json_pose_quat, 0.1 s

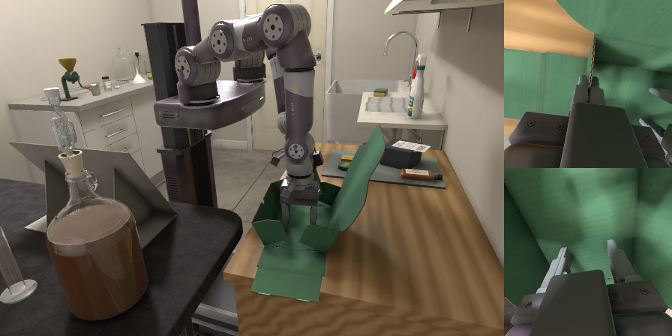R 388 -299 22, 0 0 -100, 99 11 0, 60. L 405 -153 57, 35 4 -94, 10 -99 -1, 6. Base. Camera 578 -1034 519, -37 84 -40, 92 38 -5
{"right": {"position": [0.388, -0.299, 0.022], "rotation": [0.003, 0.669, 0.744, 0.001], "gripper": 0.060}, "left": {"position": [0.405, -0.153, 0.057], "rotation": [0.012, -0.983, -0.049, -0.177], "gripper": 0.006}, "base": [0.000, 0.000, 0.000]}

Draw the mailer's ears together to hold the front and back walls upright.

{"right": {"position": [0.380, -0.312, 0.059], "rotation": [0.005, 0.670, 0.742, 0.002]}, "left": {"position": [0.402, -0.152, 0.052], "rotation": [0.014, -0.981, -0.049, -0.187], "gripper": 0.004}}
